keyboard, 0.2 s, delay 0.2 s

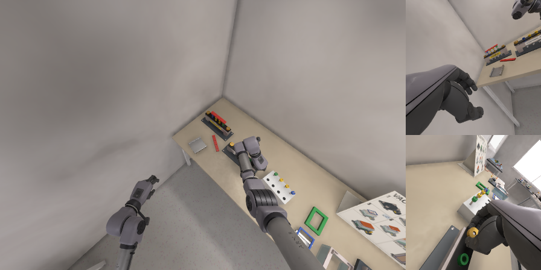R 351 863 246, 1 100 2, 73 1 -69, 19, tips 15 31 124, 22 63 125, 5 67 125, -12 43 56, -28 40 51. L -255 759 100, 9 94 33, -24 34 -91, 38, tips 15 -20 125, 23 -73 125, 5 -73 125, -11 -40 66, -27 -37 59. Base. Head 0 62. Camera 968, 0 88 47, 100 0 0

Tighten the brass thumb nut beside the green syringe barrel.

R> z3 thumb 0 -3 1 index 0 2 0 middle 0 3 0
